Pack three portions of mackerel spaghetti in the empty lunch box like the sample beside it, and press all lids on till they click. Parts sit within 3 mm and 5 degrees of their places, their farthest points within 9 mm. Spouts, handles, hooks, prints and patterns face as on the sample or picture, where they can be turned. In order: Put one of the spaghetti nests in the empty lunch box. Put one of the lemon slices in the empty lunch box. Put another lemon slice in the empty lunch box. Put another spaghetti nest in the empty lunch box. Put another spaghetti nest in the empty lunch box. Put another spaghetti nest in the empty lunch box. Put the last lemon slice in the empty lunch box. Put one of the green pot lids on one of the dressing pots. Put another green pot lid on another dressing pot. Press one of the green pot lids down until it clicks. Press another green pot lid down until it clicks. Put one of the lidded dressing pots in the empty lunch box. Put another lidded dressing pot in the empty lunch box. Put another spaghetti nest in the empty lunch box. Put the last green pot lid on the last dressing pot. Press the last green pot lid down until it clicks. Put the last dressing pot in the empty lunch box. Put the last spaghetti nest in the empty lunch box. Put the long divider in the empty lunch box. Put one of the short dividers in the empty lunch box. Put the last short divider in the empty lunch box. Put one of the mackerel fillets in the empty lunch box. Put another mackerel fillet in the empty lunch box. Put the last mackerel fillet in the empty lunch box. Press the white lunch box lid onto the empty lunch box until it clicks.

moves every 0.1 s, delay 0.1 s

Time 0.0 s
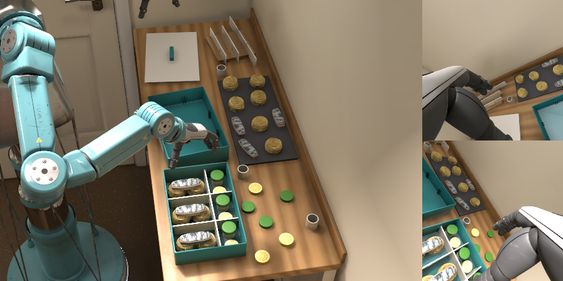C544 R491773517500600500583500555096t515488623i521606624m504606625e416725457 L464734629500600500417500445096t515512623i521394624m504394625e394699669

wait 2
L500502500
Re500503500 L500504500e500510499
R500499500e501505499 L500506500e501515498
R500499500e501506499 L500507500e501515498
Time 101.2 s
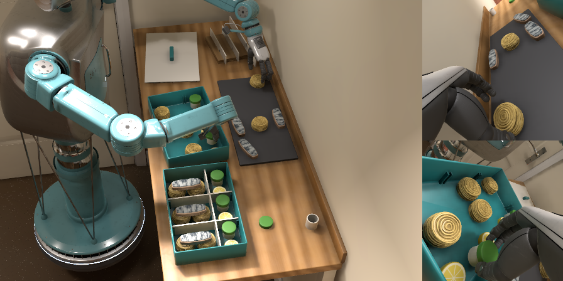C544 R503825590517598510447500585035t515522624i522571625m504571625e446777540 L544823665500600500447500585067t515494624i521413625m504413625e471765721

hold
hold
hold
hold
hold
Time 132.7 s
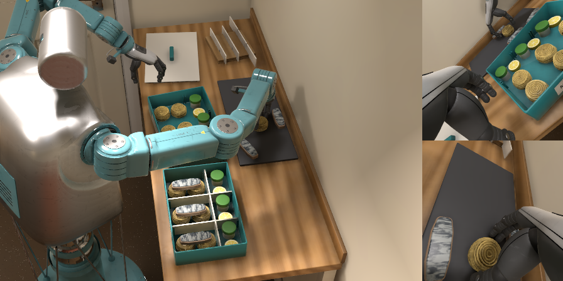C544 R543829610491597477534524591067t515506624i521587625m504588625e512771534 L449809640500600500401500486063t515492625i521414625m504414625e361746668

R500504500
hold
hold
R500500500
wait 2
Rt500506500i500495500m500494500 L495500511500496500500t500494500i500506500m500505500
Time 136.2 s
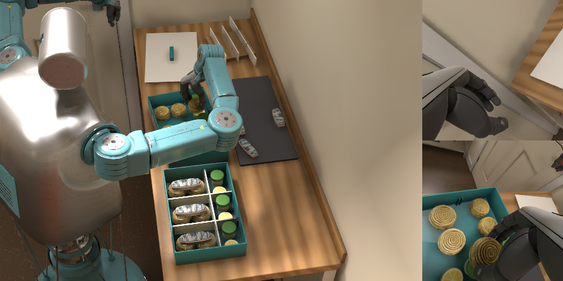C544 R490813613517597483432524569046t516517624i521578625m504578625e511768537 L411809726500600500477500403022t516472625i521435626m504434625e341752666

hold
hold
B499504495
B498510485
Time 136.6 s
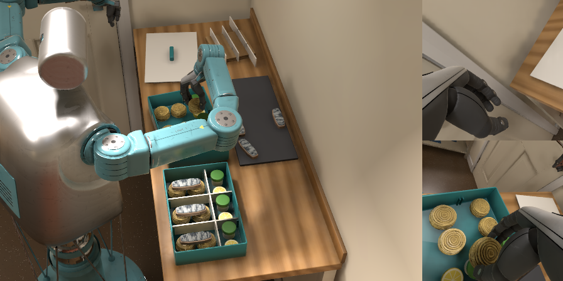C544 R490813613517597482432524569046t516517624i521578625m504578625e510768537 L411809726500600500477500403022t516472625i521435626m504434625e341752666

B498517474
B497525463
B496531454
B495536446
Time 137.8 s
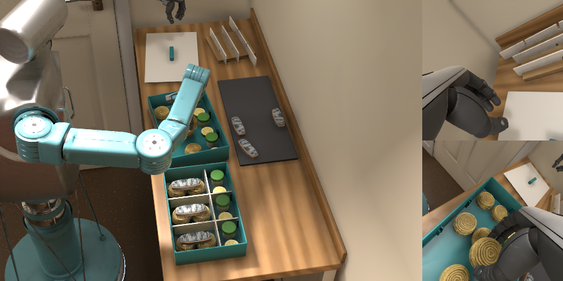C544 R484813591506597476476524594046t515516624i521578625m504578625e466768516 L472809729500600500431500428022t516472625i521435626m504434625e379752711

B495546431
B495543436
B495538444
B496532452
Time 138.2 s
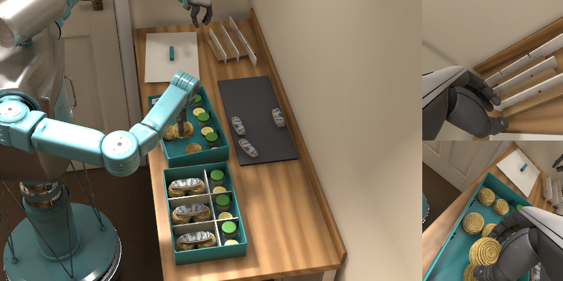C544 R479813584501597476496524597046t515516624i521578625m504578625e445768514 L496809721500600500417500444022t516472625i521435626m504434625e402752723

B497526461
B497520470
B498513481
B499505492
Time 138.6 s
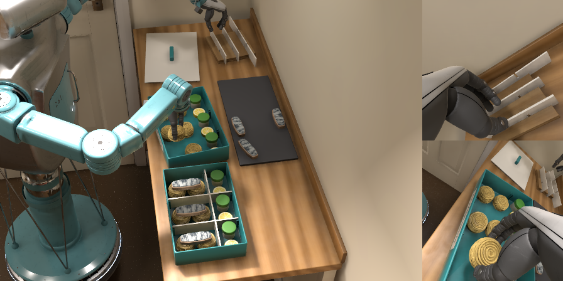C544 R475813581498597476507524597046t515516624i521578625m504578625e433768516 L507809715500600500412500453022t516472625i521435626m504434625e416752728

hold
hold
hold
hold
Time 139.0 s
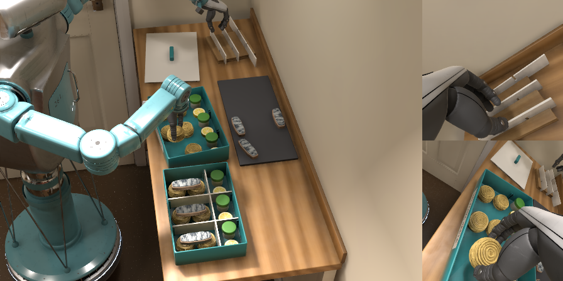C544 R475813581498597476507524597046t515516624i521578625m504578625e431768516 L508809714500600500411500454022t516472625i521435626m504434625e417752728

hold
hold
R499507497
R499514494500501500500
R499520491
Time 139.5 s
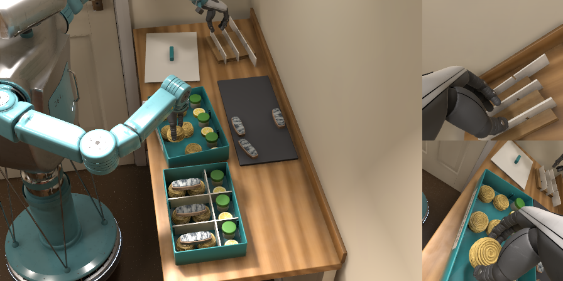C544 R475814581498597476507524597046t515516624i521578625m504578625e431768515 L508809715500600500411500454022t516472625i521435626m504434625e417752728

R499522491500502499500
R499523493
R499521496t499510499
R499518499
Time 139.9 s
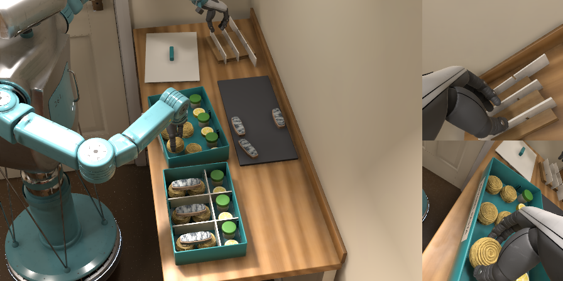C544 R474823577498597476510524596046t515516624i521578625m504578625e429773512 L508809715500600500411500454022t516472625i521435626m504434625e417752728

R500515500
R500512500
R500508500
R500504500
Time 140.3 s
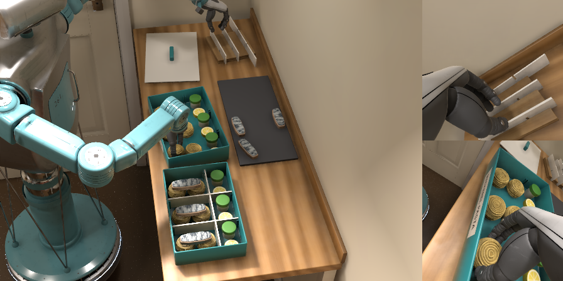C544 R474830577498597476510525596046t514516624i521577625m504578625e428777512 L508809715500600500411500454022t516472625i521435626m504434625e417752728

hold
hold
hold
R500501500t501505500i500497500m500498500 L505502500500501499500
Rt501500500i500499500m500499500 L511505501501502499500
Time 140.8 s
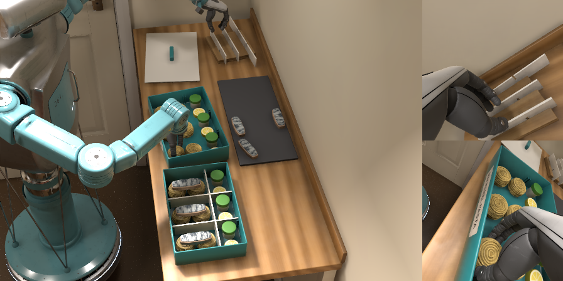C544 R474831577498597476510524596046t514516624i521577625m504578625e428777512 L508809715500600500411500454022t516472625i521435626m504434625e417752728

Rt500499500i500501500m500501500 L517507502501503498500
R501501501t500499500i500502500m500502500 L523509502501504497500
Rt499498500i500503500m500503500 L528511503502505496500
R500498500t500498500i500503500m500503500 L531513503502505496500
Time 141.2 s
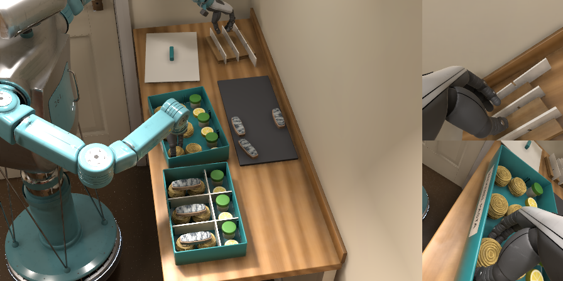C544 R474831577498597476510524596050t514514624i521579625m504579625e428777513 L515812715503600501410503458022t516472625i521435626m504434625e422753725

R500489499t500493500i500506500m500506500 L530512502502505496500
R500479499501501500500t501494500 L527511502502505496500
R502471497502502500500t501496500e501484495 L523509503501504496500
R506466493502504500500m500501500 L519508502501503496500
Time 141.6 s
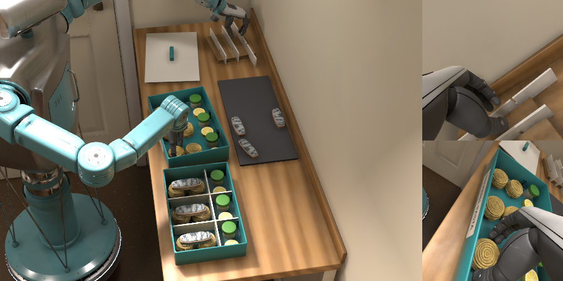C544 R474827577498597476510524597060t514509624i521584625m504585625e428776512 L528817716508600503407509465022t516472625i521435626m504434625e430757718

R510468487504506500500 L515506501501502497500
R513474482506509499500 L511504501501502498500
R517481477507512498500 L507502501
R521487473508514498500
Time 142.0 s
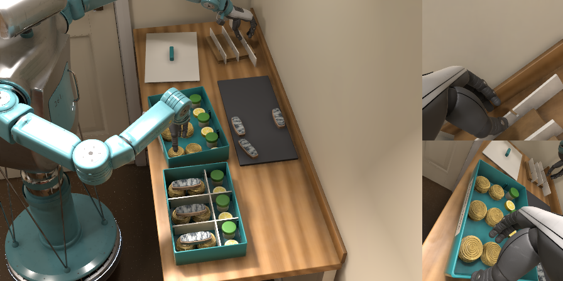C544 R478814572497598482519518597062t515508624i521586625m504586625e427770508 L535820717512599504406513469022t516472625i521435626m504434625e435760713

R522492471509515498500 L500500500
R521496472509514497500
R517498477507512497500
R512499484504509497500
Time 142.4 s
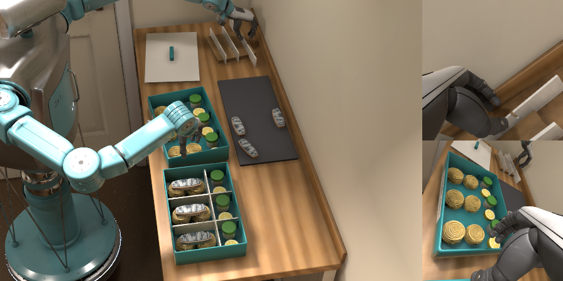C544 R487810561498600496539505592063t515508624i521586625m504586625e423771501 L535820717512599504406513469022t516472625i521435626m504434625e435760713

R507499492502505498500
hold
hold
hold
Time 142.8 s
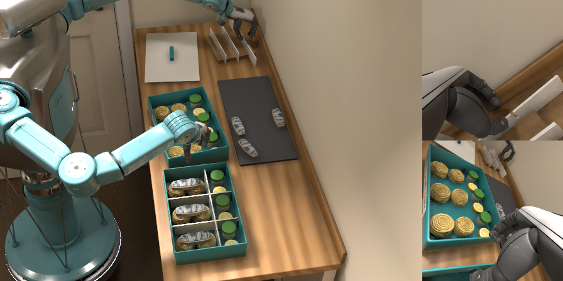C544 R491809557500600500547500588063t515508624i521586625m504586625e421771499 L535820717512599504406513469022t516472625i521435626m504434625e435760713

L500506500
L500513500
L501515500e504503495
L501514500e503502495
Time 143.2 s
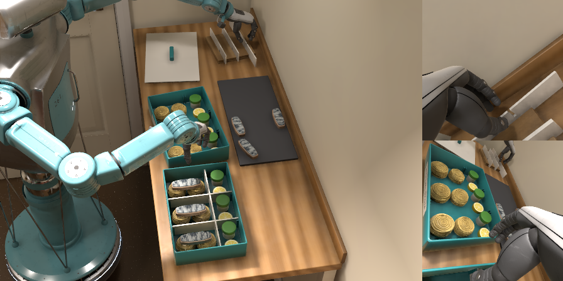C544 R491809557500600500547500588063t515508624i521586625m504586625e421771499 L535824717512599504406513469022t516472625i521435626m504434625e435762712

R500500499 L500510500e502505498
L499508500e502504499
L500504500e501502499
R500500500
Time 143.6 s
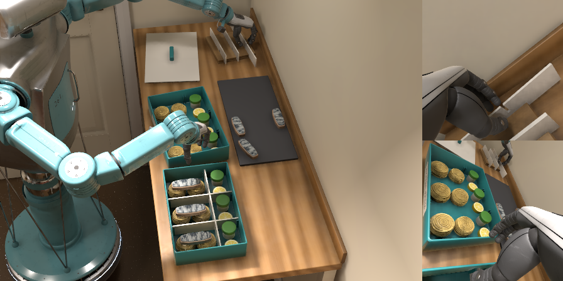C544 R491809556500600500547500588063t515508624i521586625m504586625e421771499 L535828718512599504406513469022t516472625i521435626m504434625e436763711

hold
hold
R497500497500503500500t500503500i500497500m500497500 Lt500497500i500503500m500503500
R493500493500507500500t500509500i500491500m500492500 Lt500494500i500506500m500505500
R489500488500511500500t500512500i500488500m500488500
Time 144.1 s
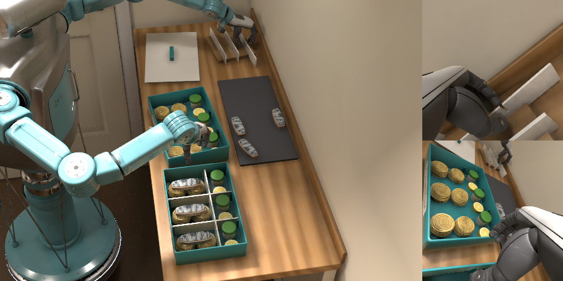C544 R490809556500600500548500588062t515508624i521585625m504585625e420771499 L535828717512599504406513469021t516471625i521436626m504435625e437763711

R485500485500514500500t500511500i500488500m500488500 Lt499494500i500506500m500505500
R482500482500518500500t500510500i500488500m500488500e475495475 Lt499495500i500506500m500505500
R480500479500520500500t500510500i500495500m500493500e473493475 Lt500495500i500506500m500505500
R480500479501519500500i500495500m500495500 Lt500494500i500506500m500505500
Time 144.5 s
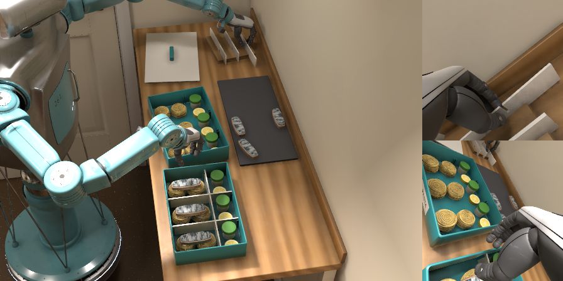C544 R484809550500600499565500576036t515521624i521571625m504572625e412771490 L535828717512599504406513469008t515465625i521443626m504441625e436763711

R482500481501518501500t500504500i500496500m500496500 L500499500t500494500i500505500m500505500
R485500484500515501500t501504499i500496499m500498499 L500494500t500499499i500502499m500505500
R488500487500512500500t502518494i500487496m500492497 L500487500t501487495i499509496m501503498
R490500490500509500500t501506498i500496499m500498499 L500480500t504467484i497522489m501509494
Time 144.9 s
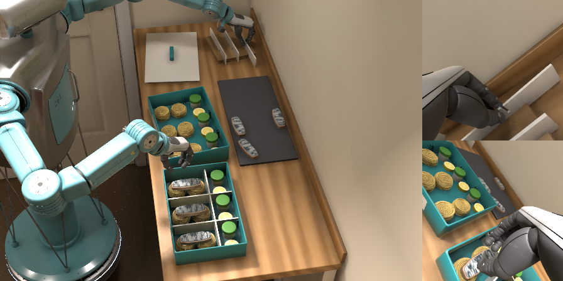C544 R477809541500600500583500556023t515528624i521565625m504566625e402769482 L535827717512599504406513469001t515462626i522446627m504446626e436763711

R493500493500507501500t501514496i500491498m500495499 L500476500t508450468i497530481m501514491
R497500496500504501500t499490503i500507502m500503502 L498477496t509447463i496533478m501515491
L496480489m500517490
R500500500t499489503 L490484476501500498500
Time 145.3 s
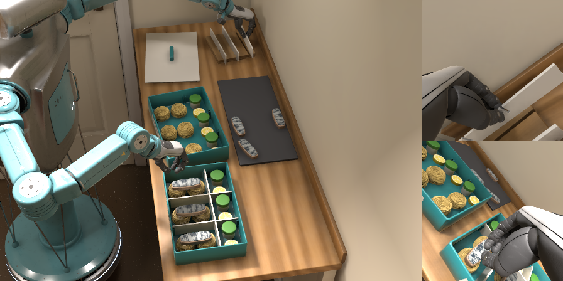C544 R474809538500600500588500547005t516540621i521558623m504561624e398768480 L535818717513599504406513469000t514460624i521449625m507446625e435759713

L485487463501501496500
L482491454501501496500e491488508
L481494451501500496500
L480496449502500496500
